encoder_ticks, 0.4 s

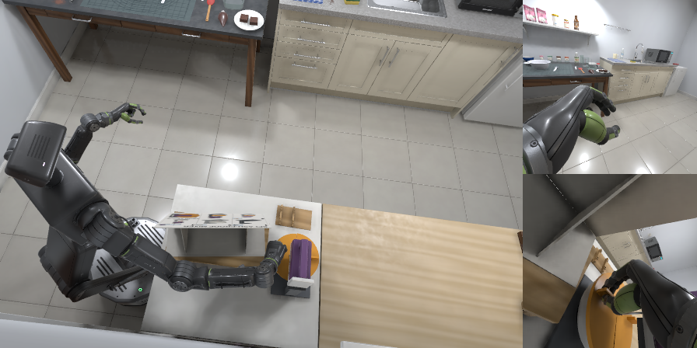R joints 22 52 28 56 72 -78 -89, 467 -649 925, 34 -20 -92, 77 62 15, 3, tips 15 36 124, 23 54 125, 6 55 125, -10 43 56, -22 42 51. L joints -9 12 13 135 24 -57 43, 454 240 983, 57 -52 -63, -80 -53 -29, 26, tips 15 -26 124, 24 -67 125, 7 -67 126, -10 -40 66, -21 -39 60. Torso joints 451. Base. Camera 105 -762 2295, 37 27 -89, 70 -71 8
2303,2640,2364,2681,2866,1166,1041,3,15,36,124,23,54,125,6,55,125,-10,43,56,-22,42,51,1949,2185,2195,3587,2325,1394,2543,26,15,-26,124,24,-67,125,7,-67,126,-10,-40,66,-21,-39,60,451,0,0,2048

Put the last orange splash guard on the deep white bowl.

2306,2641,2362,2676,2867,1166,1038,14,15,28,124,23,63,125,6,63,125,-10,42,57,-22,42,51,1949,2185,2195,3587,2325,1394,2543,27,15,-26,124,23,-68,126,7,-67,126,-10,-40,66,-21,-39,59,451,0,0,2048
